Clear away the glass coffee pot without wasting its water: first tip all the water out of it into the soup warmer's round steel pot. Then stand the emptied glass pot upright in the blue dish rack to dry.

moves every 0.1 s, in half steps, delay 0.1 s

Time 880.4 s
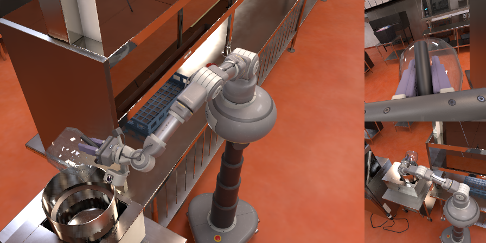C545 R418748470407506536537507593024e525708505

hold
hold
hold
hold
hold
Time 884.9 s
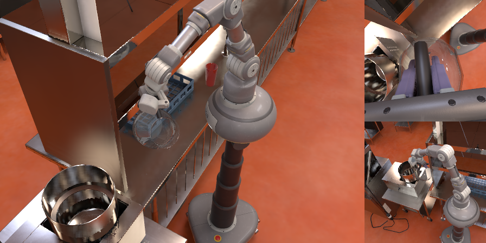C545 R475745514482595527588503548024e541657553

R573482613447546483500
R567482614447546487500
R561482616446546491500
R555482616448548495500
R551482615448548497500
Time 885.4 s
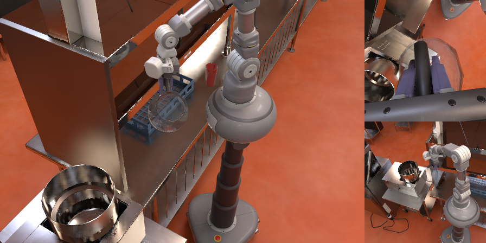C545 R490742537497599490599505516024e560649573

R545484615448548499500
R539486613448548501500
R532488604454544503500
R524490594460540504500
R517492575468532504500
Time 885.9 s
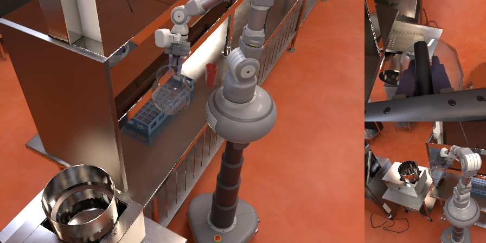C545 R498740557490591461599505486024e580649582

R511494557476524505500
R504494534486516503500
hold
hold
hold
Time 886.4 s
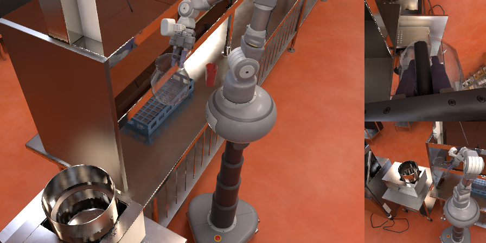C545 R500739568481584450595504469024e585650584

hold
hold
R502498500496500500500
hold
hold
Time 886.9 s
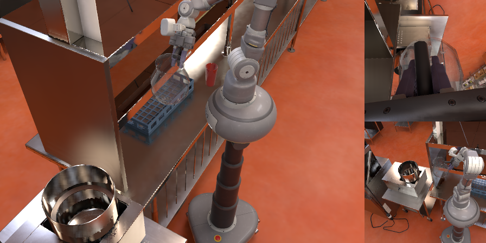C545 R500739568481584450595503469024e585650584

hold
R500502500
R500510500e500514500
R500522500e500528500
R500534500e504542500
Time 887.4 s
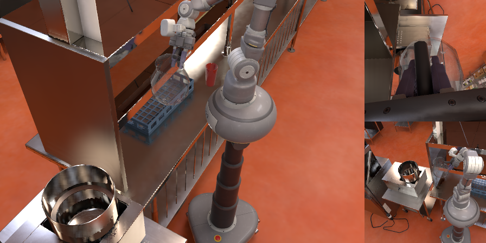C545 R500740568481584449595503469024e584650584

R502546500e502550500
R502556500e498554500
R502564500e494556500
R500564500e494556502
R500560500e496556502
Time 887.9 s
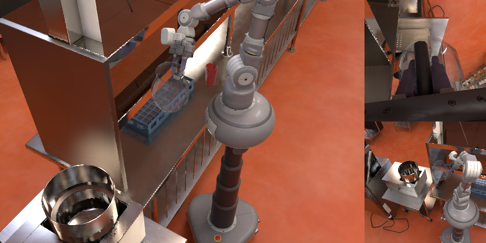C545 R500751568481584449595503469024e584659584

R500552500e500556502
R502552500e502556500
R502552500e502556500
R502552500e502556500
R500550500e502556500
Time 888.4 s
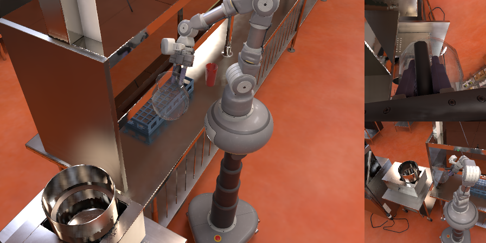C545 R500762568481584449595503469024e583670584

R500552500e500556500
R500552500e500556500
R502552500e502556502
R502550500e502556502
R502552500e500556502
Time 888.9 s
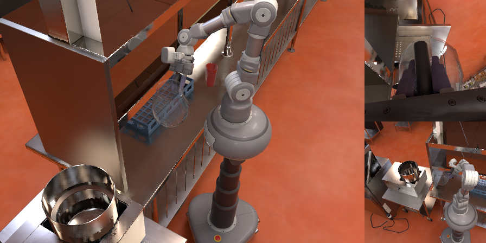C545 R500772568481584449595503469024e583681584

R500552500e500556500
R500554500e500556500
R500554500e500556500
R500550500e502556500
R502552500e502556500
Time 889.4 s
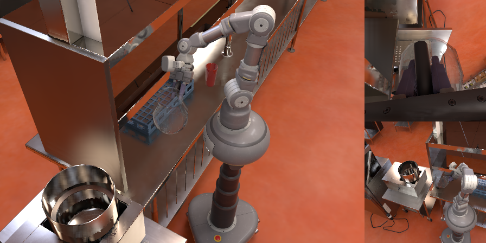C545 R500784568481584449595503469024e583692584

R500550500e502556500
R502552500e502556502
R500552500e500556502
R500552500e500556502
R500552500e502556500
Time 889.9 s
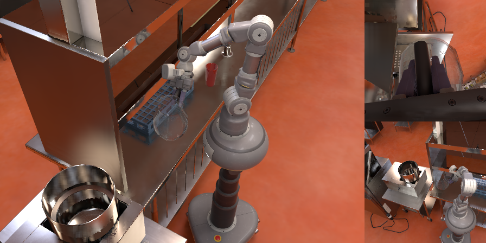C545 R500794568481584449595503469024e584703584

R500548500e506558500
R502538500e510558501
R502526500e508544500
R502514500496500502500e504526500
Re500510500
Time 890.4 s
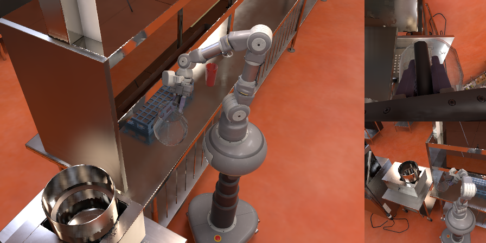C545 R500803568481584449595503469024e584714584

hold
R500500500498500500500
R500498500
hold
hold
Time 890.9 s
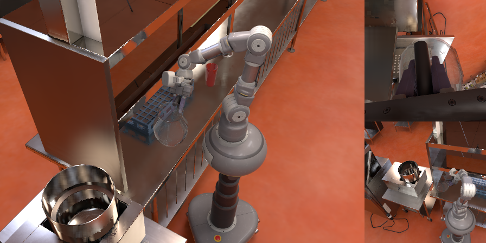C545 R500804568481584449595503469024e584715584

hold
hold
hold
hold
hold
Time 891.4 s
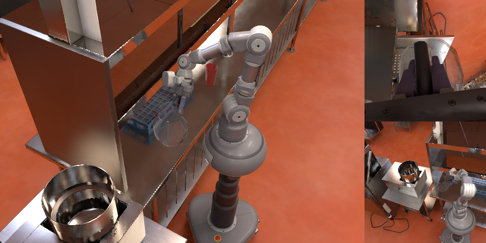C545 R500804568481584449595503469024e584715584

R502500500
R502504500e502508502
R500514500e502518502
R500526500e502532502
R500538500e502544502
